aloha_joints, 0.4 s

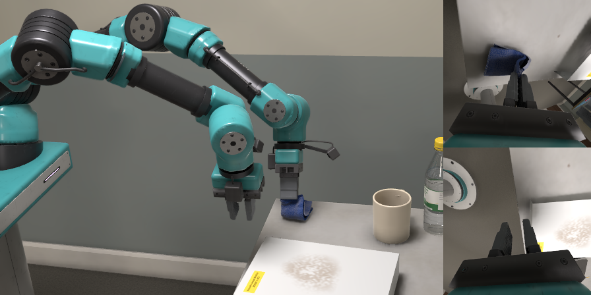R joints -11 56 75 -15 52 -72, 751 -124 877, 1 14 -99, 100 4 1, 24. L joints -8 68 58 5 51 10, 801 77 807, 5 -42 -91, 9 -90 42, 4. Camera 1155 -1371 1643, -30 85 -43, 95 29 -8
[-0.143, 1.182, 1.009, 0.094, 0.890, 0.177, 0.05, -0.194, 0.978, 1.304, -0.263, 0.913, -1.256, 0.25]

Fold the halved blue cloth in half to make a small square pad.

[-0.219, 1.218, 0.990, -0.221, 0.971, 0.387, 0.03, -0.185, 0.965, 1.322, -0.266, 0.908, -1.259, 0.25]
